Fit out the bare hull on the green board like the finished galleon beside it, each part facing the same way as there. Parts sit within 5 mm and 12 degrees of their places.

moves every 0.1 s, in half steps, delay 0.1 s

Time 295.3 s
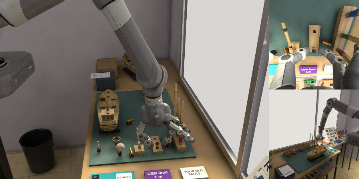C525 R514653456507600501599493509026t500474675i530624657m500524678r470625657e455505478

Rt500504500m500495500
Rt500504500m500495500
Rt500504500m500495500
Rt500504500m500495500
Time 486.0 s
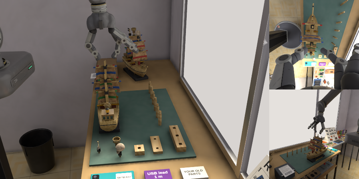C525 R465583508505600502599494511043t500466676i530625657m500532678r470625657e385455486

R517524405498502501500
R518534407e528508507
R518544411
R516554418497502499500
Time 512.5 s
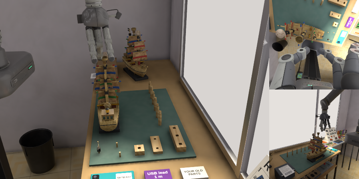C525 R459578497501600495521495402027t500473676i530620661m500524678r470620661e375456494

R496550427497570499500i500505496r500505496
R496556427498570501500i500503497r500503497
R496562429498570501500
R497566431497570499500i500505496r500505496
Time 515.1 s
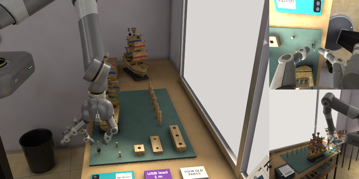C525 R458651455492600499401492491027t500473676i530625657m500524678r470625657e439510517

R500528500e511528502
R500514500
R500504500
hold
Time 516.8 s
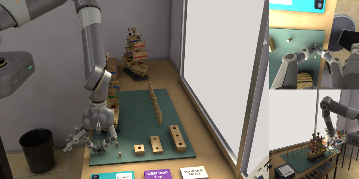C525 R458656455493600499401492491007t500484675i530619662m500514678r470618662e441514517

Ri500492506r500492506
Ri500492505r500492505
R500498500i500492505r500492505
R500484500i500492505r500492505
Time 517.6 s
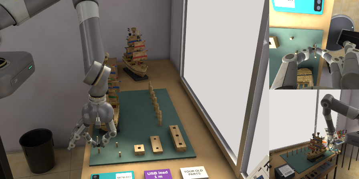C525 R458646455493600499401493491007t500484675i530601674m500514678r470600674e434503518

R504400530
R506400540498500501500e414440528
R509404550
R508408559
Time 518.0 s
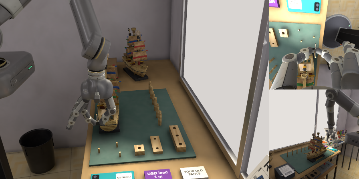C525 R459627461493600499401493491007t500484675i530600675m500514678r470600675e421491521

R509412562
R511418568
R513422574498500501500
R513426580
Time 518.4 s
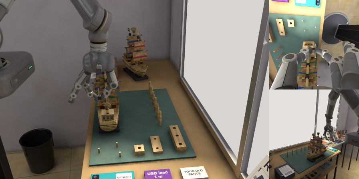C525 R461605476493600498401493491007t500484675i530600675m500514678r470600675e397481526

R514432582
R513448578499498503500
R512466570
R510488552
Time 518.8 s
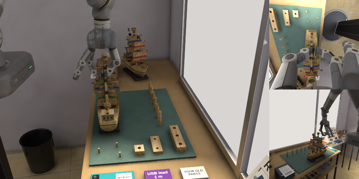C525 R464593491493600497401493491007t500484675i530600675m500514678r470600675e387480528

R506506528500500500500
R503510509
R501504502
hold
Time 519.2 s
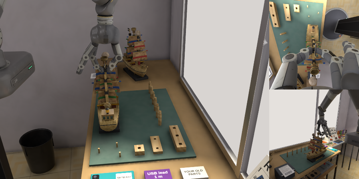C525 R465592499493600496401492491007t500484675i530600675m500514678r470600675e385482531

hold
R500500500
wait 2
R497504499
R496508495
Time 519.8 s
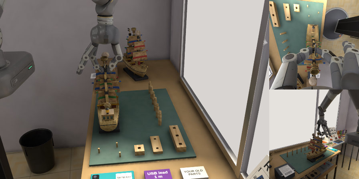C525 R465593499493600497401492491007t500484675i530600675m500514678r470600675e385482531

R497510497
R499510498
R500510500
R500508500
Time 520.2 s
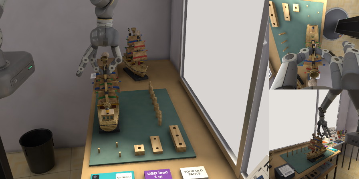C525 R464595499493600497401492491007t500484675i530600675m500514678r470600675e386482531

hold
hold
hold
R499504498
R501508496
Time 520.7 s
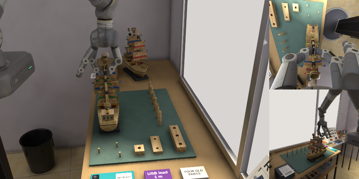C525 R464595499493600497401492491007t500484675i530600675m500514678r470600675e386483532

R500508494
R500506494
R499504492
R501502491
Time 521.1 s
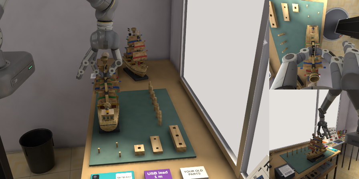C525 R464597497493600497401492491007t500484675i530600675m500514678r470600675e387483532

R502500493
R501500496
hold
hold
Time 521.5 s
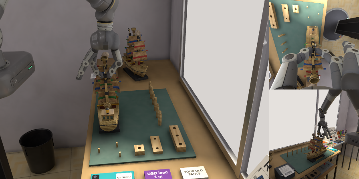C525 R465597496493600497401492491007t500484675i530600675m500514678r470600675e388483532

R499500503
R500500506
R500500506
hold
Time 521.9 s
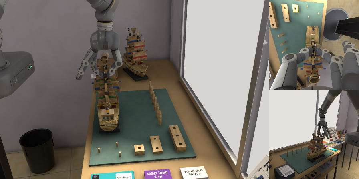C525 R464597497493600497401492491007t500484675i530600675m500514678r470600675e388483532

hold
R500500500
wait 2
Rt500508497m500486494
Rt500500499m500499500
Rt500498500m500501500
Rt500497500m500503500
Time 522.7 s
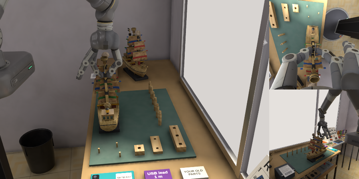C525 R464597497493600497401492491009t500483675i530600675m500515678r470600675e388483532

Rt500497500m500503500
Rt500495500i500507496m500506500r500507496
Ri500514491r500514491
Rt500496500i500519487r500519487
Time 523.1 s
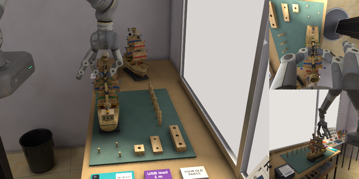C525 R464597497493600497401492491017t500479675i530603673m500520678r470603673e388483532

Ri500517488r500517488
Ri500512491r500512491
Ri500507494r500507494
hold
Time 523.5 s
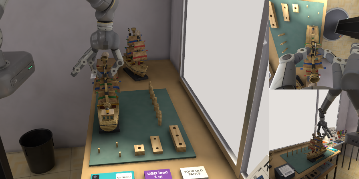C525 R464597497493600497401492491023t500476675i530621660m500522678r470621660e388483532

hold
R500484500i500503497r500503497
R500464500
R500446500i500504496r500504496
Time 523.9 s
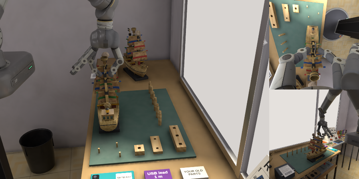C525 R465593497493600497401493491023t500476675i530622660m500522678r470622660e386482531

R499440498t500495501m500505500
R500452500500496500500t500487501m500513500r500504496
R504470501500490500500t500479500i500504496m500521500
R514478504500480500500t500475500i500503497m500524500
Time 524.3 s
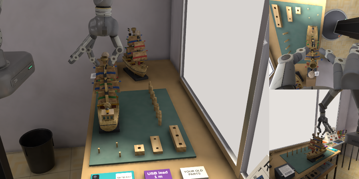C525 R465584497493600497401493488037t500469676i530622660m500530678r470622660e382478528

R525480504502472499500
R534482507501466497500
R541484509501464497500
R544484510501464497500
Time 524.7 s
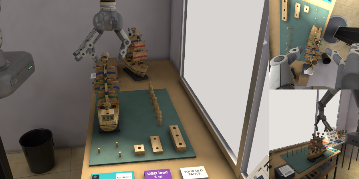C525 R471579499495600496406494467078t500449676i530621660m500550678r470622660e384474524

R548486509503464497500i500503497
R548488509503464497500
R548488511502464499500
R551488512504464499500i500503497
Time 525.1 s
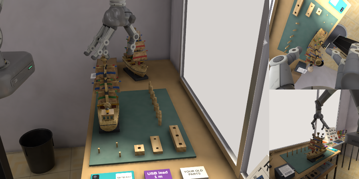C525 R481576501497600496419496442079t500448676i530620661m500550678r470622660e391473519

R553488511503464497500
R550488510503464497500
R548490511504464499500i500503497
R548490509504466499500
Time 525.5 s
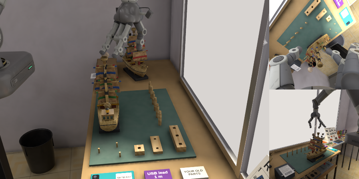C525 R494574504499600498441498419079t500448676i530619662m500550678r470622660e401473515

R545492507504468499500i500503497
R532492506502476499500i500507494
R518494504501484497500
hold
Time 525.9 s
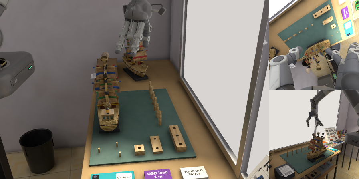C525 R501572505499600499457499410079t500448676i530620662m500550678r470622660e407474513

R503498501
hold
hold
hold
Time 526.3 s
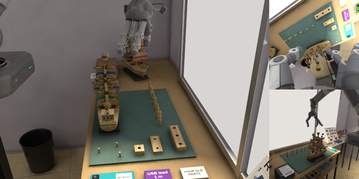C525 R502572506500600500458500409079t500448676i530625657m500550678r470622660e407474512

hold
hold
hold
hold
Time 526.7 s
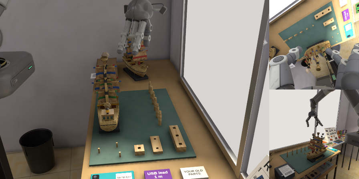C525 R501572506500600500458500409079t500448676i530625657m500550678r470622660e407474512

hold
hold
hold
hold
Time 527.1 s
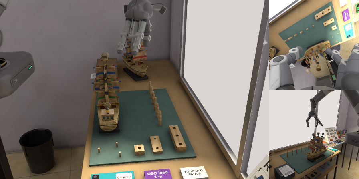C525 R501572506500600500458500409079t500448676i530625657m500550678r470622660e407474512

done
